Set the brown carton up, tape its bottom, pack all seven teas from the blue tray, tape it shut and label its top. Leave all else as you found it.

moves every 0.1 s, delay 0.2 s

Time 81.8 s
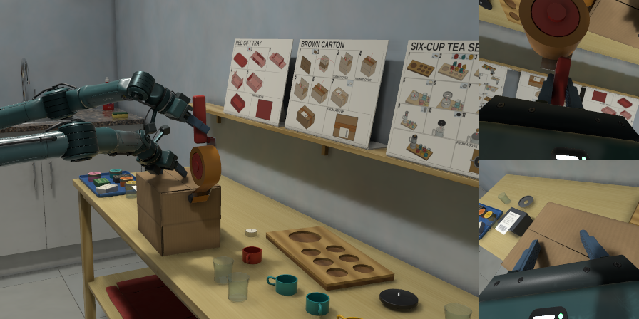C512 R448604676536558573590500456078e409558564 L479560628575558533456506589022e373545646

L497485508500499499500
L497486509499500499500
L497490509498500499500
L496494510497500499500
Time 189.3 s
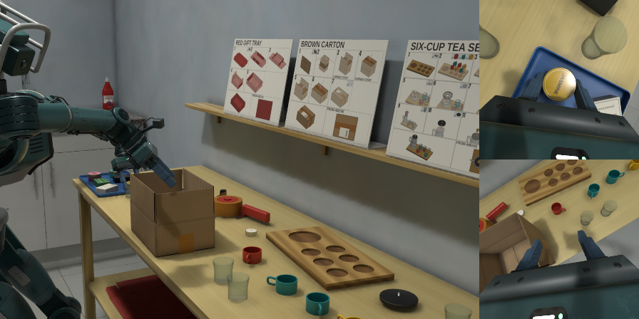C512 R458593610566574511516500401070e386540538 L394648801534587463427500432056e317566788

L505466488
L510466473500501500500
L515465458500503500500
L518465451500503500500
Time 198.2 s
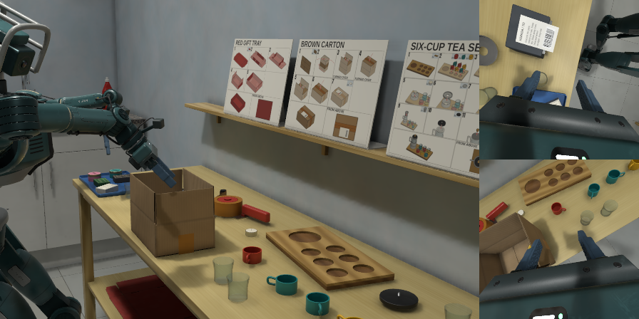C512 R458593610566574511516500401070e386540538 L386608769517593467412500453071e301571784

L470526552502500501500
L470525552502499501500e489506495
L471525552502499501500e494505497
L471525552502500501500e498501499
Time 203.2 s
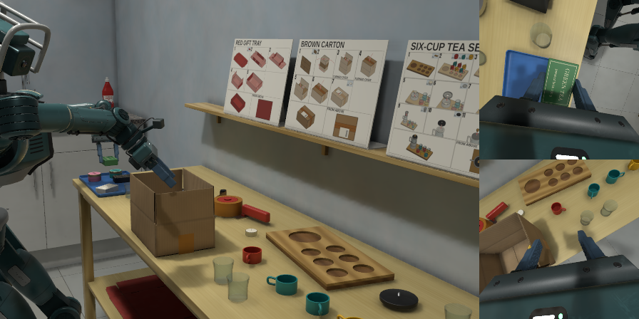C512 R458593610566575511516500401070e386541538 L375618786516594471412500453052e294573782

L530468446498501499500
L530470445498500499500
L532476444498500499500
L533482443498501499500
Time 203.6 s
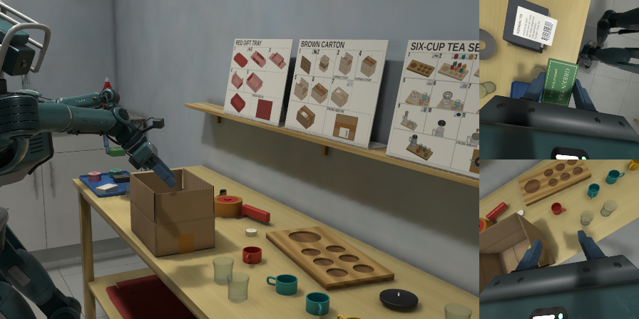C512 R458593610566574511516500401070e386540538 L387603763516594469411500454052e305568786

L535488443498501499500
L536493442498500498500e554476496
L537496442498500498500e556476491
L537497442498500498500e558478485
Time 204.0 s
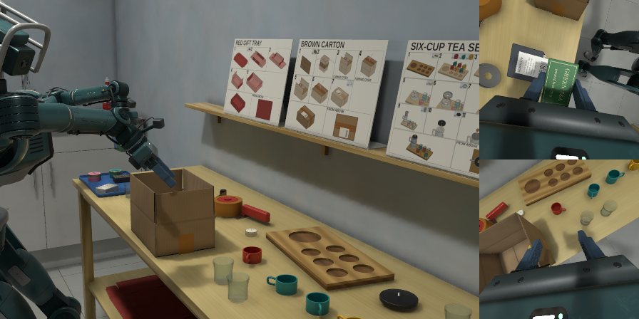C512 R458593610566574511516500401070e386540538 L401595738517593466411500455052e325559788

L538498441e560480479
L539498441498500499500e559482473
L539497441498501498500e557484467
L538498441498501498500e553486462
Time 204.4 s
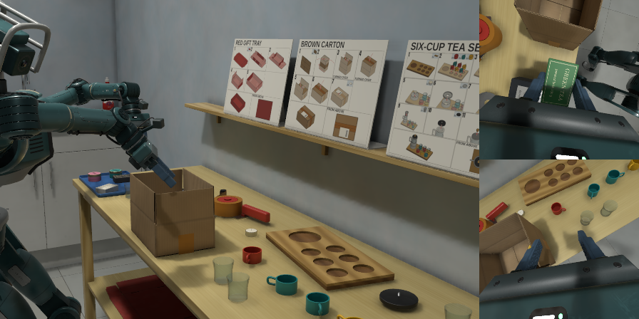C512 R458593610566574511516500401070e386540538 L416594712518592464411500455052e350549782

L538498441498500498500
L539498442498500498500
L539497441498500498500
L539497441498500498500
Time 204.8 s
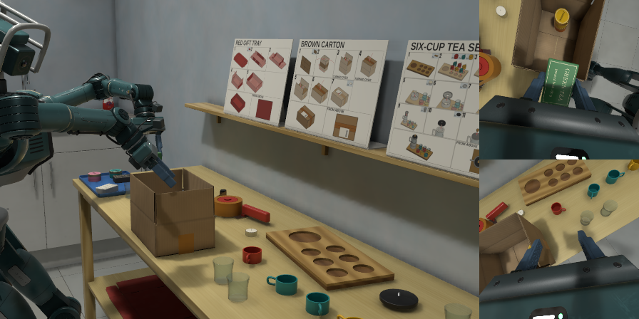C512 R458593610566575511516500401070e386540538 L432593686518590461410499456052e374543766

L539497441498500498500
L537498445498500498500e527502443
L523498466
L510499489
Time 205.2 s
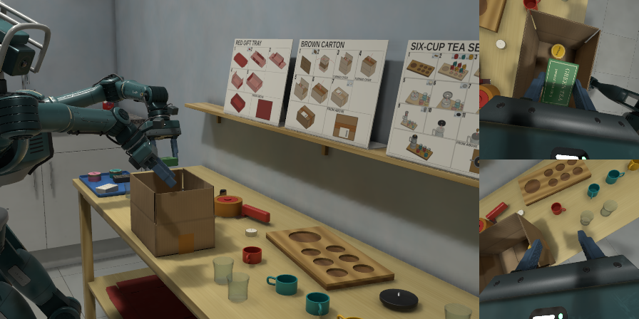C512 R458593610566574511516500401070e386540538 L448592661519589459410499457052e391544743

hold
L502500502
hold
hold
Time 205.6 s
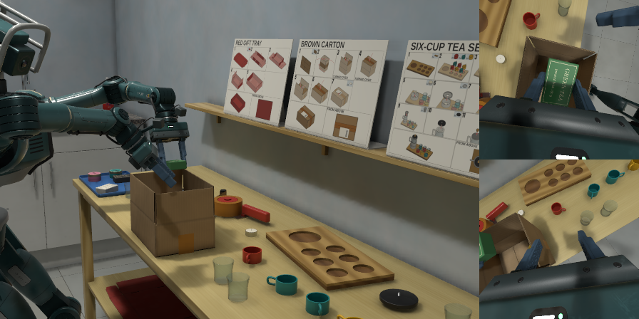C512 R458593610566574511516500401070e386540538 L453591652520588458410500457052e395544733

L495518512508500503500
L490538522515500507500
L492549518512500506500
L497551508505500502500
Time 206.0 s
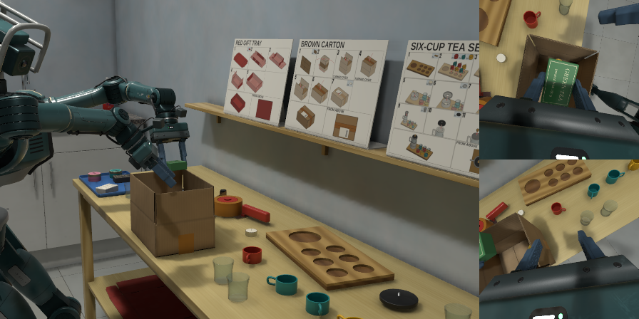C512 R458593610566574511516500401070e386540538 L453594654519590462410500457052e395544733

L498553502
L499554501501500500500
L499554500
L500553500500500500500e504524493
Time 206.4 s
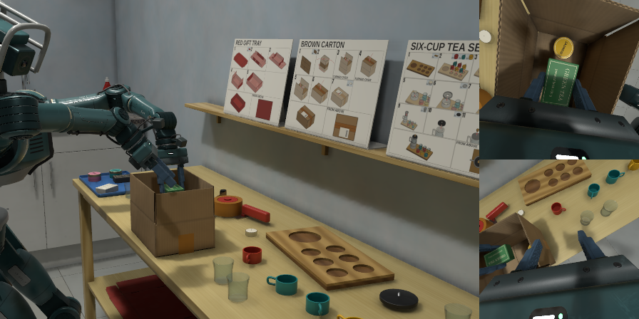C512 R458593610566575511516500401070e386540538 L451616658514595472410500457052e397552732

L500549501
L499543500
L499532500
L500521500
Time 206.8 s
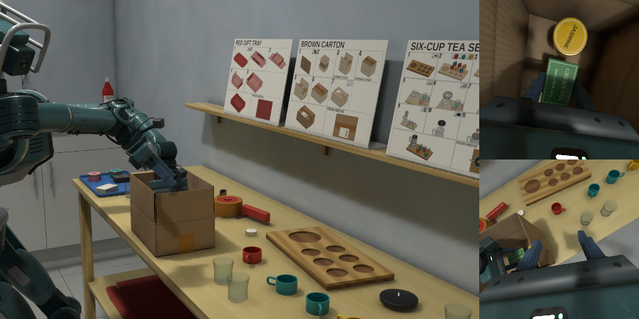C512 R458593610566574511516500401070e386540538 L451639658513595472410500457052e399563729

L500510500
hold
hold
L500500500
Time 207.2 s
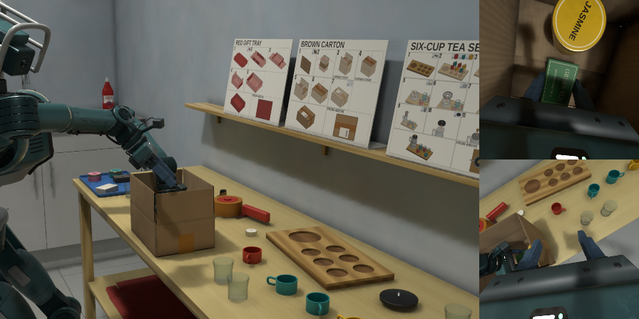C512 R458593610566574511516500401070e386540538 L451649658514595472410500457052e399569728

hold
hold
hold
L500500500500500500514
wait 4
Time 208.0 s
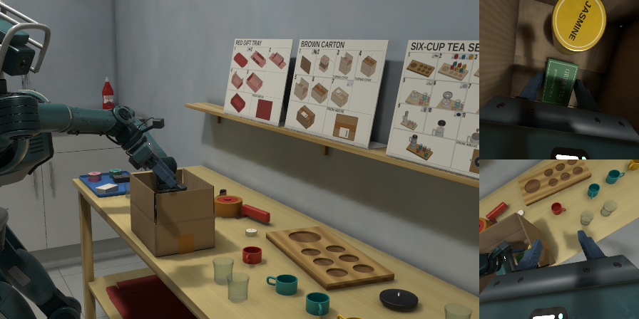C512 R458593610566574511516500401070e386540538 L451649658514595472410500457066e399569728

hold
L500480500
L500460500
L500449500
L500450500
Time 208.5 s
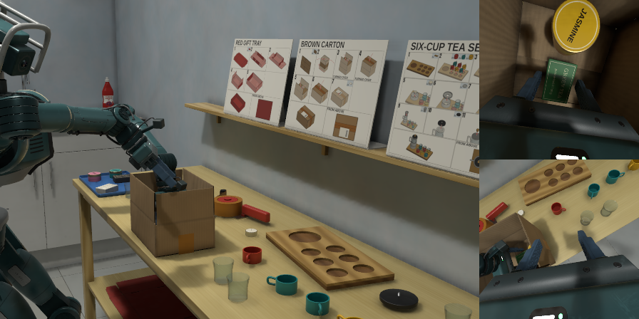C512 R458593610566575511516500401070e386540538 L451643658514595472410500457066e399567728

L501450500
L501450500
L501450500
L499452501
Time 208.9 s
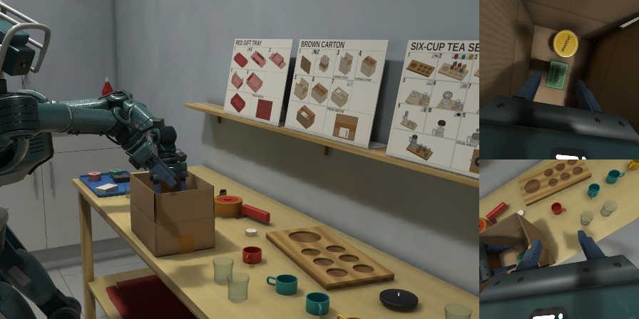C512 R458593610566574511516500401070e386540538 L451622658514595472410500457066e398556731

L496458509500498501500
L492468520500495500500
L485481537500490500500e481482535
L479492551500487500500e473485547
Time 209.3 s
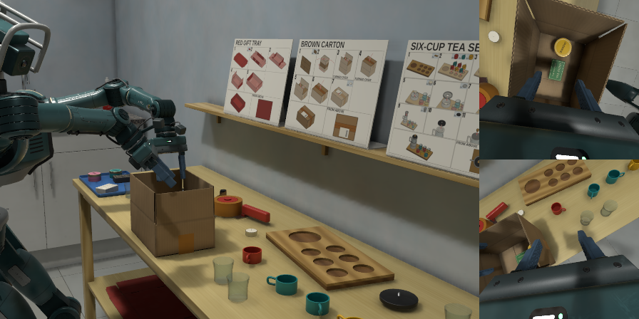C512 R458593610566574511516500401070e386540538 L449602661514595473411500455066e395546734

L475498558500486500500e467489551
L474500559500486501503
L474500558500485501500
L475500559500485500500
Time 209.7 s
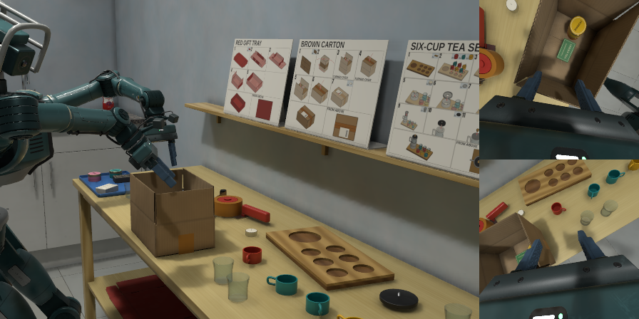C512 R458593610566574511516500401070e386540538 L440599683520595475421501439066e384539752

L475500559501485500500
L474500559501485501500
L474500559500486501500e450510532
L475500559500486501500
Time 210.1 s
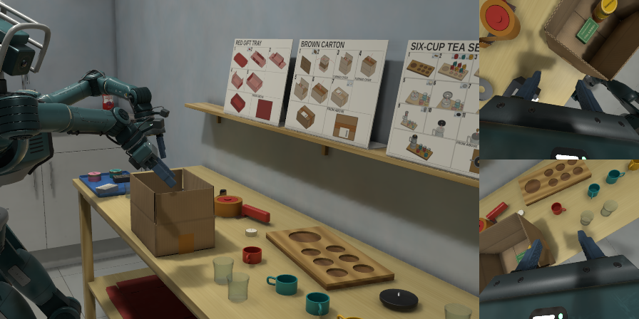C512 R458593610566574511516500401070e386540538 L429598708525595480436501423069e366541771

L475500559501485501500
L474500560501485501500
L474500559500486500500
L474500559500486500503
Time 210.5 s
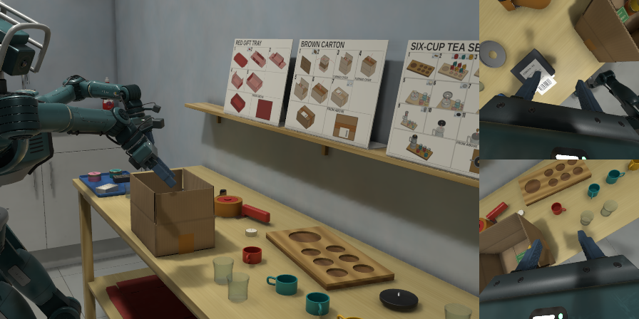C512 R458593610566574511516500401070e386540538 L418598734528595486455500411069e344547783

L475504559501485501500
L476508558501485501500
L476513557501486501500
L475517556500486500500
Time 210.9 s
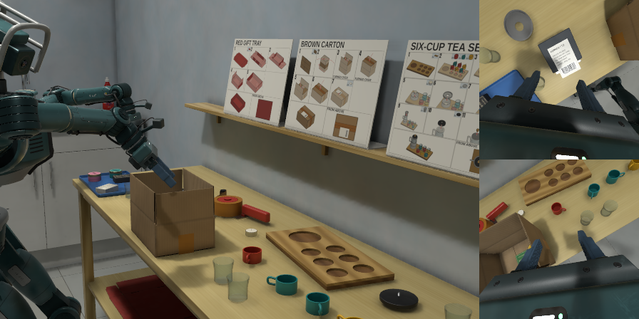C512 R458593610566574511516500401070e386540538 L407599759530595492475500403072e323559788

L476522555500486500500e469525493
L476525555501487501500
L477526554501487501500
L476527553501487500500
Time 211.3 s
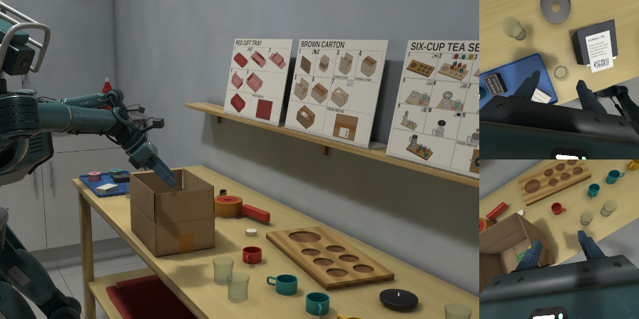C512 R458593610566574511516500401070e386540538 L396609786531595499498500400072e305572785

L477526553501487500500e485511494
L476526553500487500500e489509495
L476526554500486500500e492507496
L476526554501486500500e496503498
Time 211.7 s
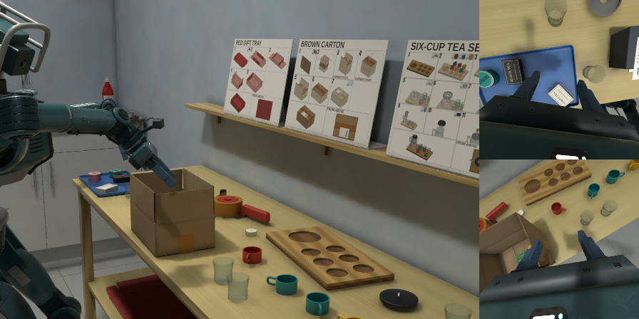C512 R458593610566575511516500401070e386540538 L387619807531595505515500401072e299576783

L477526553501487500500e502500501
L478524549501488500500e506498503
L487514531501492500500
L496504511
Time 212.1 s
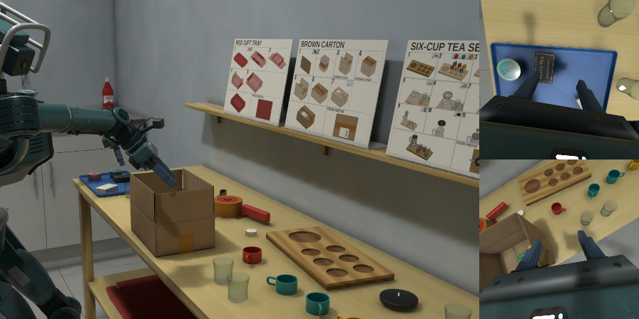C512 R458593610566574511516500401070e386540538 L376630830529595510535500406072e297577782

hold
hold
hold
hold
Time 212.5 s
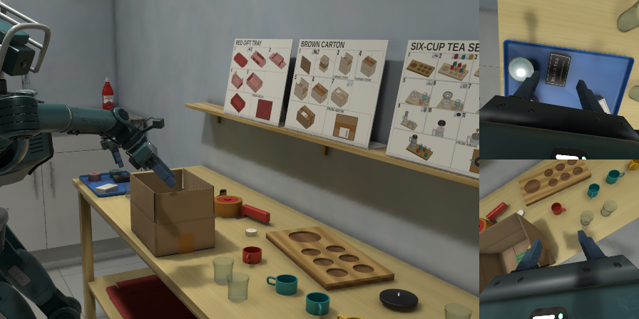C512 R458593610566574511516500401070e386540538 L374632835529595512539500408072e298577783

L506514503500499500500
L511527506e518486508
L509530506500499500500e517482507
L504526503500499500500
L501523501
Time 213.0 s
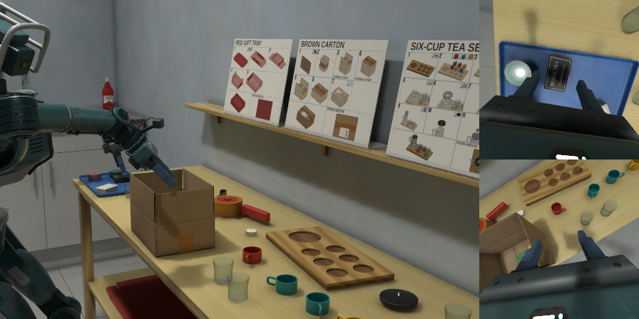C512 R458593610566574511516500401070e386540538 L376638837528595512540500408072e302574784

L501520500
L500513500
L500505500
hold
